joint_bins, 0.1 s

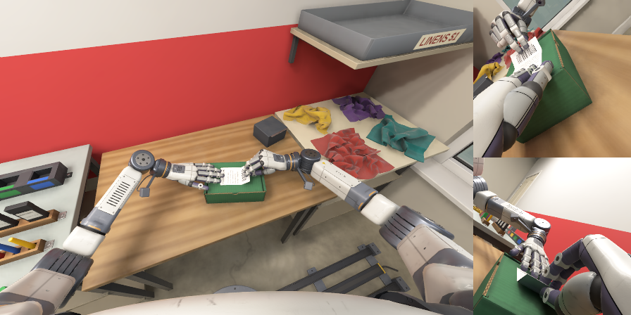R joints 35 37 -52 75 -35 63 78, 509 -66 835, 0 79 -61, 1 61 79, 0, tips 15 41 124, 23 52 125, 6 52 125, -11 43 56, -22 42 51. L joints 23 30 -26 86 87 -76 -71, 498 126 766, 1 -30 -95, -4 95 -30, 32, tips 56 -104 75, 26 -145 96, 5 -157 98, -18 -147 94, -40 -123 85. Torso joints 672. Base. Camera 126 -3 1380, 65 -3 -76, -5 -100 0

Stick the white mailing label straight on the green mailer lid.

128 128 128 128 128 128 128 0 128 128 128 128 128 128 128 128 128 128 128 128 128 128 128 128 128 128 128 128 128 128 77 128 128 128 128 127 127 128 128 128 127 129 129 128 128 128 128 128 128 128
